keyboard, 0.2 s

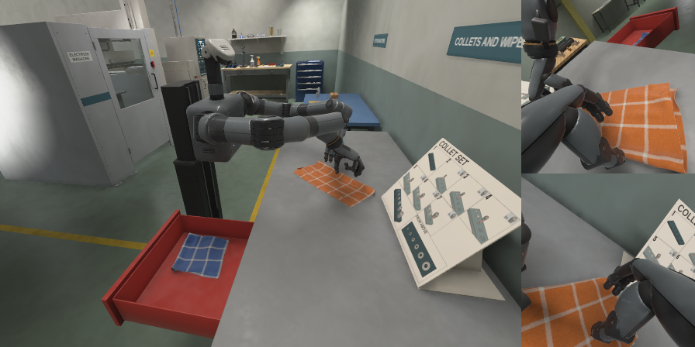R 342 496 894, 2 100 3, 96 -1 -29, 58, tips 17 10 124, 27 84 125, 6 84 125, -13 40 67. L 312 497 1058, -6 100 0, 39 2 92, 58, tips 16 -10 124, 27 -84 125, 6 -84 125, -13 -40 67. Base. Camera 1430, -2 48 88, 100 5 0

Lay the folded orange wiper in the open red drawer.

R> a21 r3 w6 i1 e5 L> d8 r2 s15 q8 j1
